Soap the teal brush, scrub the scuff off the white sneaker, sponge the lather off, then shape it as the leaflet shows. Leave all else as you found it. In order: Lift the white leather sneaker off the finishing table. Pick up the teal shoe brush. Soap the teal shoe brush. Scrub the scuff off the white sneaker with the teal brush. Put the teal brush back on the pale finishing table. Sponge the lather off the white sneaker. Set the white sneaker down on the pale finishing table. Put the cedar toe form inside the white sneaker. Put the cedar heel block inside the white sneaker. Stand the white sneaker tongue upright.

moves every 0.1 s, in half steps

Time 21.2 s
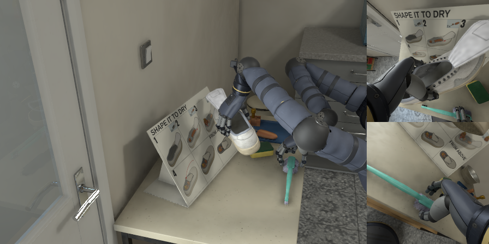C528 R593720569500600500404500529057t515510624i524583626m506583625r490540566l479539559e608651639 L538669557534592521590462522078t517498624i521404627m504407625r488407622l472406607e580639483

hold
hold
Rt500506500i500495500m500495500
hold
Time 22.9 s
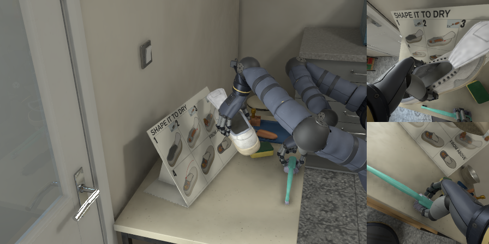C528 R593721569500600500404500529038t515520624i523573626m506573625r490540562l479539555e609651639 L538669557534592521590462522079t515499624i521403627m504407625r488407621l472405607e580639483

Rl500500498
hold
R500492500r500501497l500501498 Li499511502l500502501
R500482500
R500466500
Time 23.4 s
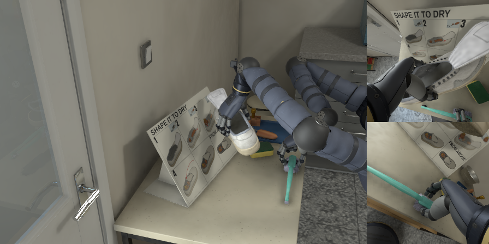C528 R593719569500600500404500529038t515520624i523573626m506573625r490541558l479540552e609650639 L538669557534592521590462522079t514498624i521402627m504407625r487407621l472405607e580639483

R502452501 Lt499458494r500503501l500504502
R498452509r500501499l500501499
R493466520498500499500 Lt500458494i499510502r500505501
R486478541
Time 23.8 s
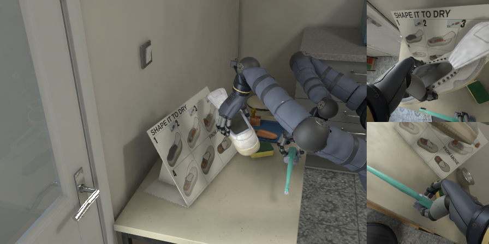C528 R592710571500600500404500529038t515520624i523573626m506573625r490541557l478541551e614646643 L538669557534592521590462522079t514499624i521402626m504407625r487407622l472406608e580639483

R479480564500502497500r499502499 Ll499501500
R474478584500502497500
R472476593498502499500e583522584
R469474596e587524574
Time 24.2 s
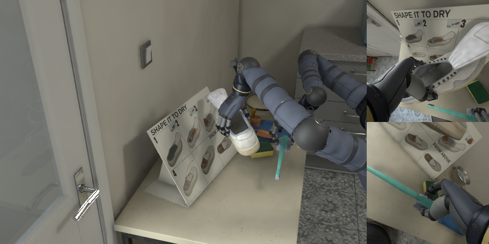C528 R588706585502600499405502530038t515520624i523573626m506573625r490543556l478541551e628650659 L538669557534592521590462522080t514498624i521401626m504407625r487407622l472407607e580639483

R467474596e583526563 Lt502458493
R469476596498502499500
R469476596
R469478596497502500500
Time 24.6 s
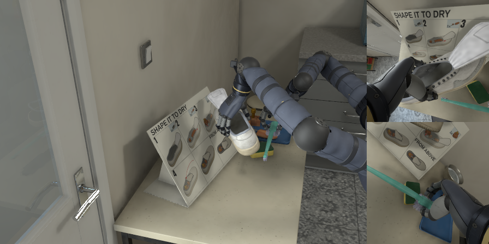C528 R580700609503600497405504531038t515520624i523573626m506573625r490543556l478541551e646657671 L538669557534592521590462522080t514498624i521401626m504407625r487407622l472407607e580639483

R469478596
R468478597499502502500
R468478597499504502500e541516514
R471480597499504502500e536510510
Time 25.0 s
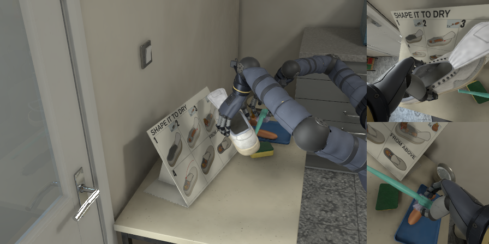C528 R574696627503600496406504532038t515520624i523573626m506573625r490543556l478541551e656662675 L538669557534592521590462522080t514498624i521401626m504407625r487407622l472407607e580639483

R471482597496504502500
R470482598496504502500
R467484599496504502500 Lt503458494r500504500
R467486596495504503500
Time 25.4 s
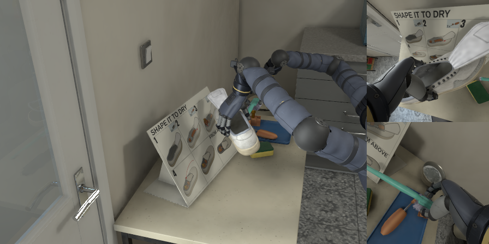C528 R567692652502600492407505535038t515520624i523573626m506573625r490543556l478541551e661664677 L538669557534592521590462522080t514498624i521401626m504407625r487407622l471407607e580639483

R464488596493506505500
R456492592492508506500 Lm502513500l501498500
R445496584491510508500e471492493
R428498567489510509500e455488487
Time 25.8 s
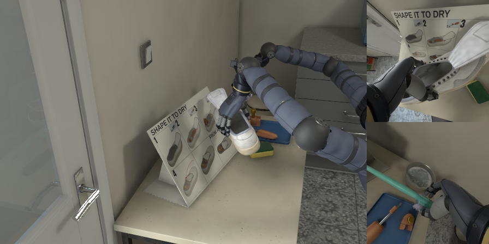C528 R557690672498599485408504540038t515520624i523573626m506573625r490543556l478541551e657665676 L538669557534592521590462522080t515498624i521401626m504407625r487407622l472405607e580639483

R414500544488512511500e435488480
R403504519485512511500e423490472
R398504501488510511500
R401504488489510512500
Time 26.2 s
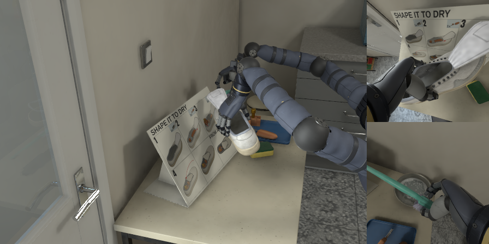C528 R536691678490596475412503547038t515520624i523573626m506573625r490543556l478541551e641662670 L538669557534592521590462522080t515498624i521401626m504407626r487407622l472405607e580639483

R410504482491508511500
R428502482493506508500
R451500483495504506500
R474500490
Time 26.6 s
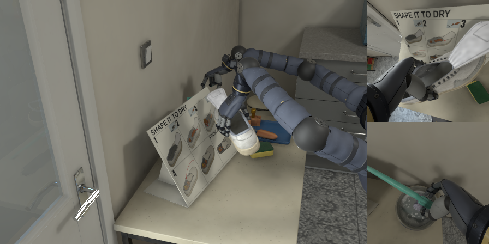C528 R520692675483594470414501550038t515520624i523573626m506573625r490543556l478541551e627663663 L538669557534592521590462522080t515498624i521401626m504407626r487407622l472405607e580639483

R491500495499502502500
hold
hold
hold
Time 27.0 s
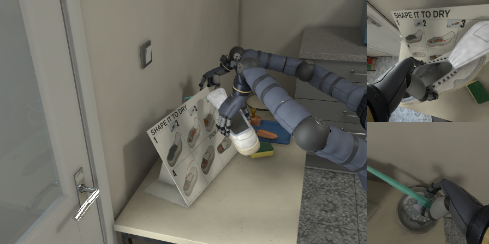C528 R519692675483594470414501551038t515520624i523573626m506573625r490543556l478541551e626663662 L538669557534592521590462522080t515498624i521401626m504407626r487407622l472405607e580639483

hold
R501496498
hold
R500496497
hold
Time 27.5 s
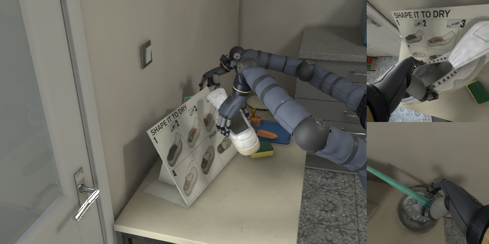C528 R519692674483594470414500551038t515520624i523573626m506573625r490543556l478541551e626663662 L538669557534592521590462522080t515498624i521401626m504407626r487407622l472405607e580639483

R501498498
hold
R503500500
R500512500
R500528500
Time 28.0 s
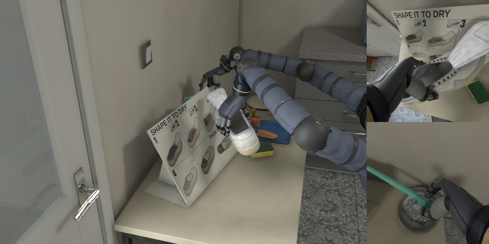C528 R519693674483594470414500551038t515520624i523573626m506573625r490543556l478541551e626664662 L538669557534592521590462522080t515498624i521401626m504407626r487407622l472405607e580639483

R499548502
R499562504499500502500
R497570503e506528508
R495566503e499520502
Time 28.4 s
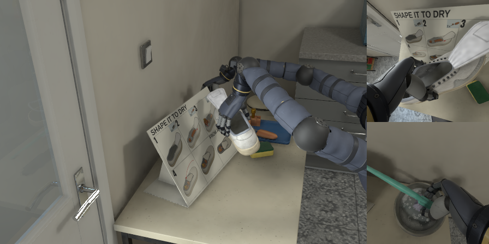C528 R518703675482594470414500551038t515520624i523573626m506573625r490543556l478541551e627669664 L538669557534592521590462522080t515498624i521401626m504407626r487407622l472405607e580639483

R486546504e487520491
R480526501e475514483
R488510489
R503500481
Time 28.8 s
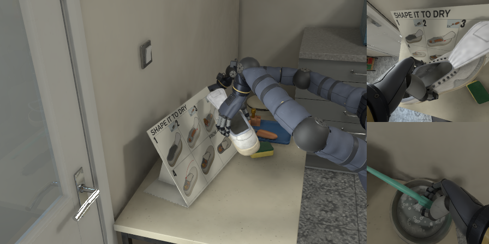C528 R515713674482594469414501551038t515520624i523573626m506573625r490543556l478541551e624672661 L538670557534592521590462522080t515498624i521401626m504407626r487407622l472405607e580639483

R521496482
R532498488
R519498506
R500492518
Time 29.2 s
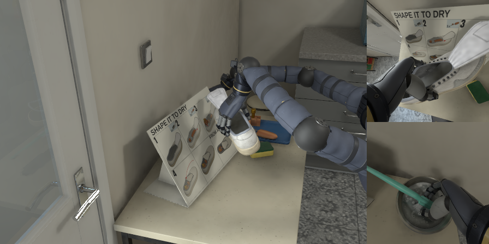C528 R519712673482594470414500551038t515520624i523573626m506573625r490543556l478541551e629672665 L538669557534592521590462522080t515498624i521401626m504407626r487407622l472405607e580639483

R491476516
R493456508
R499438502
R503434500
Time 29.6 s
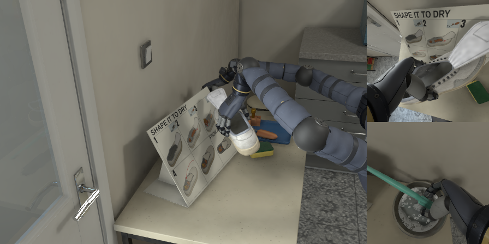C528 R518704675482594469414500551038t515520624i523573626m506573625r490543556l478541551e626669663 L538669557534592521590462522080t515498624i521401626m504407626r487407622l472405607e580639483

R501434498499498502500
R501432498500496503500
R505420494498492509500e504468498
R515406486495486514500
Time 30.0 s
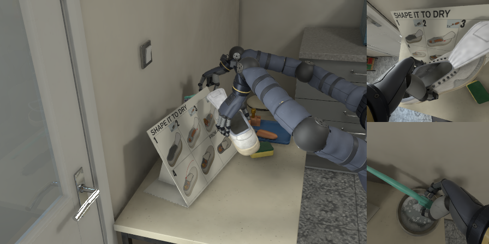C528 R518689674480593468412498548038t515520624i523573626m506573625r490543556l478541551e626663662 L538669557534592521590462522080t515498624i521401626m504407626r487407622l472405607e580639483

R527404473493480520500
R536408462493478523500
R543414450495480527500
R550424440498482530500
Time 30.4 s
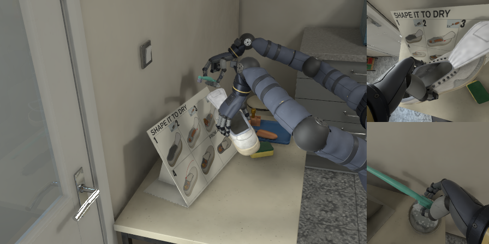C528 R523671668472588462408487537038t515520624i523573626m506573625r490543556l478541551e636661668 L538669557534592521590462522080t515498624i521401626m504407626r487407622l472405607e580639483

R556432430499484531500e575508536 Li499510502m501514499r500505500
R559440424502486531500e571506531
R558452418506490532500e570512527
R558460413509492535500e564512521
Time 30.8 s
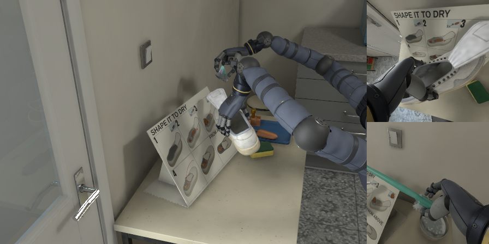C528 R536656650454579460411461525038t515520624i523573626m506573625r490543556l478541551e651663674 L538669557534592521590462522079t516498624i521401626m504407626r487407622l472405607e580639483

R559468408512494535500 Lr500504500
R557476404515496532500
R553482400517498529500
R550486397519500527500
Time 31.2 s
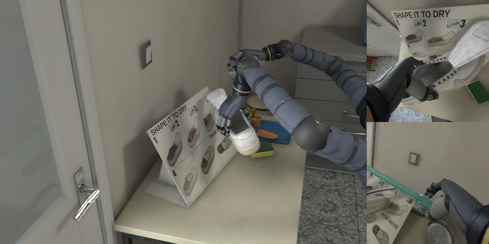C528 R547650630437570468423438517038t515520624i523573626m506573625r490543556l478541551e661665677 L538669557534592521590462522079t516498624i521401626m504407626r487407622l472405607e580639483

R546488396520502526500
R541490395520502523500
R538492393520502520500
R537494391521502518500e445466478
